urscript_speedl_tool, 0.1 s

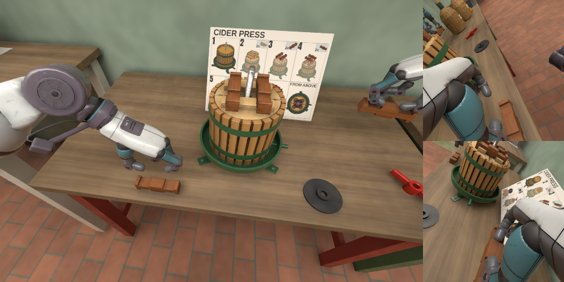R 482 323 395, -2 100 -2, -93 -1 36, 19, tips 24 30 134, 26 84 136, 9 54 84. L -142 406 249, 2 100 0, -100 2 6, 31, tips 24 -23 134, 25 -93 136, 9 -55 93. Base. Camera 505, 0 76 65, 100 0 0

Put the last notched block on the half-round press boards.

speedl(in_tool([0.055, 0.225, -0.130, -0.01, -0.04, -0.16]), a=5) # right
rq_move(246) # right
set_thumb([0.003, 0.010, 0.001]) # right
set_index([0.004, -0.011, 0.000]) # right
set_middle([0.000, 0.000, 0.000]) # right
speedl(in_tool([0.019, 0.018, 0.146, -0.01, -0.02, 0.04]), a=5) # left
rq_move(188) # left
set_thumb([0.000, 0.000, 0.000]) # left
set_index([0.000, 0.000, 0.000]) # left
set_middle([0.000, 0.000, 0.000]) # left
set_base([0.000, 0.000, 0.00])
